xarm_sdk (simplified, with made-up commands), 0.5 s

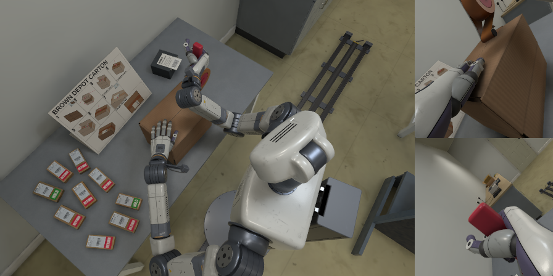R 500 -393 451, 79 -61 0, -61 -79 -1, 0, tips 39 40 120, 19 34 76, 6 32 75, -8 27 73, -18 28 74. L 473 -89 159, 15 -33 -93, -36 86 -36, 29, tips 55 -104 74, 27 -143 97, 4 -153 102, -18 -144 98, -40 -122 85. Base. Camera 174 244 1227, 13 -37 -92, -92 -40 3
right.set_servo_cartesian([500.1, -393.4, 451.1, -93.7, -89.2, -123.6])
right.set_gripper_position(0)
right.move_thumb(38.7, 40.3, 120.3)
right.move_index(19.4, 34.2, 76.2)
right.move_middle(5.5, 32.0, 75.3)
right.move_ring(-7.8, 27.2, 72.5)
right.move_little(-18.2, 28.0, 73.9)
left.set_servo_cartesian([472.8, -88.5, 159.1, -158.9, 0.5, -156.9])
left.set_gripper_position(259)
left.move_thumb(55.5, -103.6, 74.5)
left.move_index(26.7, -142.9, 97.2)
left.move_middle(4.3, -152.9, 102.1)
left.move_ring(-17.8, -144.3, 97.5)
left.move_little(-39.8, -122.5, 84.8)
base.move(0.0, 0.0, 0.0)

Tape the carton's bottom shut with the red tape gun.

right.set_servo_cartesian([503.6, -393.6, 453.7, -60.6, -89.4, -156.5])
right.move_thumb(37.2, 40.3, 121.3)
right.move_index(19.4, 34.1, 72.9)
right.move_middle(5.5, 32.8, 71.5)
right.move_ring(-8.6, 27.5, 69.6)
right.move_little(-15.7, 27.4, 71.1)
left.set_servo_cartesian([473.0, -86.3, 147.8, -162.0, 0.1, -156.9])
left.set_gripper_position(129)
left.move_index(27.0, -139.5, 101.1)
left.move_middle(5.2, -139.1, 116.0)
left.move_ring(-17.9, -141.7, 99.8)
left.move_little(-39.9, -122.5, 84.8)
base.move(0.0, -0.1, 0.0)
